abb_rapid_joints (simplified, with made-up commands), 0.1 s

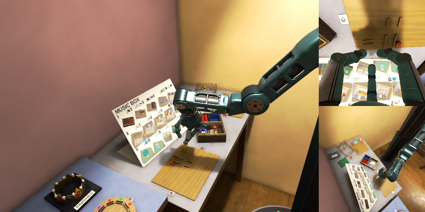R joints 31 32 64 -28 -111 -44, 464 -291 91, 20 -15 -97, 97 19 17, 31, tips 0 -22 153, 19 11 153, -25 15 152. Torso joints 799. Base. Camera 727 496 734, -17 -86 -48, -96 25 -10
MoveAbsJ [30.8,31.7,63.8,-28.5,-111.0,-43.7], v10, fine, tool0;
g_MoveTo 31.4;
Set_thumb [0.0,-21.5,152.8];
Set_index [18.5,10.7,152.7];
Set_middle [-25.2,14.5,152.4];
Set_torso [799.1];
Set_base [0.0,0.0,0.0];

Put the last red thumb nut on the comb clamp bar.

MoveAbsJ [28.3,39.0,49.6,-33.1,-106.1,-56.0], v600, fine, tool0;
g_MoveTo 31.1;
Set_thumb [0.0,-21.6,152.8];
Set_index [18.6,11.0,153.1];
Set_middle [-25.2,14.7,153.1];
Set_base [-0.2,0.0,0.0];
